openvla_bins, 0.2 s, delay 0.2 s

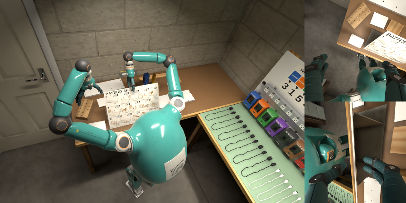R -150 -98 1332, 7 92 40, -36 -35 86, 39, tips 0 -29 145, 12 27 146, -12 27 146. L -371 -28 1059, -12 63 77, 76 -44 48, 126, tips 0 75 145, 12 -74 147, -12 -74 147. Base. Camera 1234, 12 -63 -77

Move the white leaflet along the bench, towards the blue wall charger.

128 128 128 128 128 128 52 128 131 128 128 126 128 128 126 128 128 128 128 128 128 128 255 128 128 128 128 128 128 128 128 128 128 128 128
